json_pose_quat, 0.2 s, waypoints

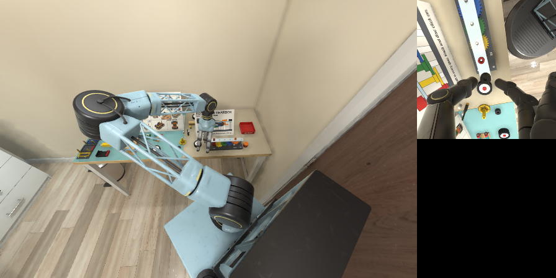R 487 -232 916, 0 0 -100, -61 79 0, 36, tips 0 -31 176, 30 125 157, 0 28 178, -30 124 157. Base. Camera 0 155 1635, 50 -41 -77, -63 -78 0
{"arm": {"position": [0.487, -0.232, 0.916], "rotation": [0.001, 0.324, -0.946, 0.002], "gripper": 0.036, "thumb": [0.000, -0.031, 0.176], "index": [0.030, 0.125, 0.157], "middle": [0.000, 0.028, 0.178], "ring": [-0.030, 0.124, 0.157]}, "base": [0.000, 0.000, 0.000]}

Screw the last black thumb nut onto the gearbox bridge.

{"arm": {"position": [0.491, -0.225, 0.925], "rotation": [0.000, 0.440, -0.898, 0.001], "index": [0.030, 0.124, 0.157]}}
